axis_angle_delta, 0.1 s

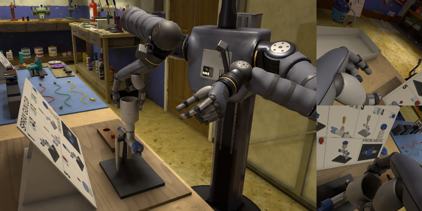R 577 -23 1031, 0 -1 -100, 25 -97 1, 45, tips 13 15 124, 24 75 125, 6 76 126, -10 42 56, -22 42 51. L 551 141 1044, 64 -64 -43, -71 -71 0, 23, tips 16 -20 125, 15 -74 126, 6 -43 74, -10 -40 66, -22 -39 59. Base. Camera 1115 513 1311, -73 -59 -35, -63 78 1

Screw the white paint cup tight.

right position: 0.0 0.1 0.1; rotation: 0.17 0.16 0.97 3.1; gripper: 4.8; thumb: 0.0 -0.2 0.0; index: 0.0 0.2 0.0; middle: 0.0 0.2 0.0; ring: 0.0 -0.1 0.1; little: 0.1 -0.1 0.1
left position: 0.0 0.0 -0.1; gripper: 2.3; index: 0.0 0.0 0.0; middle: 0.0 0.0 -0.1; ring: 0.0 0.0 -0.1; little: 0.0 0.0 0.0
base: 0.0 0.0 0.0
